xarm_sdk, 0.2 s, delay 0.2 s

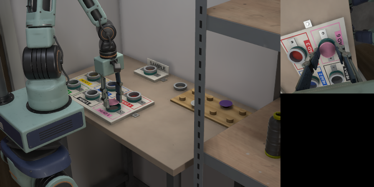R 313 47 54, 1 0 -100, -100 -2 -1, 48. Base. Camera -537 -1224 876, 54 70 -47, 77 -63 -5
arm.set_servo_cartesian([313.3, 47.1, 54.0, -179.5, -0.2, -88.7])
arm.set_gripper_position(297)
base.move(0.0, 0.0, 0.0)

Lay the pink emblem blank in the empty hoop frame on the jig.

arm.set_servo_cartesian([313.4, 46.2, 46.8, -179.5, -0.2, -88.7])
